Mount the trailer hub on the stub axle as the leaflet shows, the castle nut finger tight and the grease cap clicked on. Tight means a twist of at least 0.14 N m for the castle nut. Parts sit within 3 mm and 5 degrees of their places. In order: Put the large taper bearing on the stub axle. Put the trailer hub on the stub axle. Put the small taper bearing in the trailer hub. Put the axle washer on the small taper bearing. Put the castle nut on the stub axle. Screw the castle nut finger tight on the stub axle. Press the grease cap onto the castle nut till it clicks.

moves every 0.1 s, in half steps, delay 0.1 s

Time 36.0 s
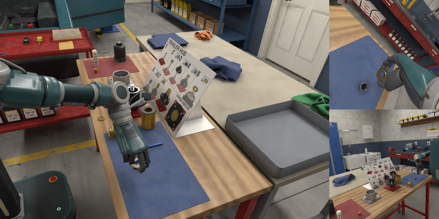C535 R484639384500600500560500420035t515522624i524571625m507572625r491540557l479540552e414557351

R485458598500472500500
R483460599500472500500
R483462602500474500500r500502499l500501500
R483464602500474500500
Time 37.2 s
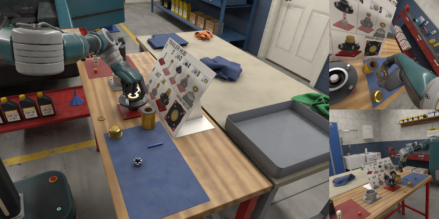C535 R474620451500600500595500469035t515522624i524571625m507572625r490543556l478542551e436549381

R483496602500474500500e530490572
R485502588502478499500e523494562
R488506568502482499500e516500545
R490506544500488500500
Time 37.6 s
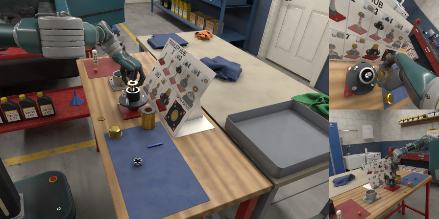C535 R471620471500600500599500487035t515522624i524571625m507572625r490543556l478542551e442548395

R494502526500494500500
hold
R497498502
R497498500502500499500
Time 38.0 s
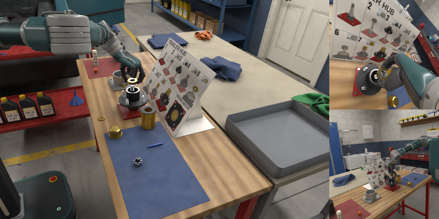C535 R471620476500600500600500491035t515522624i524571625m507572625r490543556l478542551e442548398

hold
hold
R495508504498500501500
R495518504
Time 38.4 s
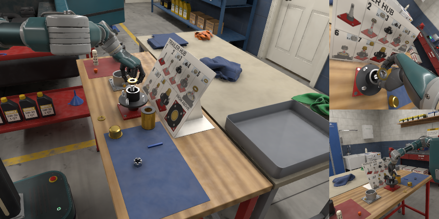C535 R471621476500600501600500491035t515522624i524571625m507572625r490543556l478542551e443549398

R497522502
R498520501
R496520501501500502500
R496522501t501509499i500497500m499495499
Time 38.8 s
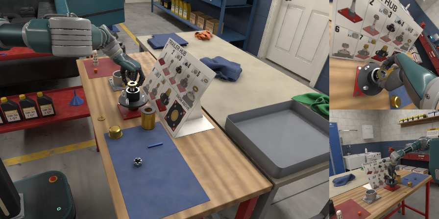C535 R470625477499600500600501491035t515522624i524571625m507572625r490543556l478542551e443551399

R497518500t500503500i500499500m500498500
R498514501t500499500i500501500m500501500
Rt500499500i500501500
Rt500498500i500502500m500502500
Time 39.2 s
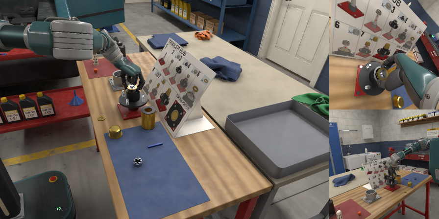C535 R470629477499600500600501491037t515520625i524572625m506572625r490543556l478542551e443552399

Rt500498500i500503500m500503500
Rt500495500i500507500m500507500r500499501l500499501
Ri500508500m500507500r500499502l500500503
Ri500508500m500507500r500498506l501498505
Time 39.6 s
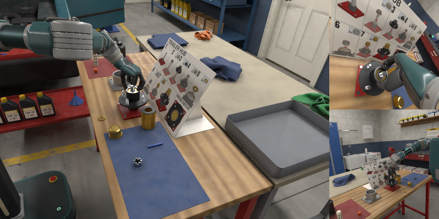C535 R470629477499600500600501491045t515516625i524577625m506577625r490542556l478541552e443553399

Ri500502500m500505501r500499504l500499503
Ri500499500r500498504l501498505
Rm500500501r500498503
Rm500498500r500499503
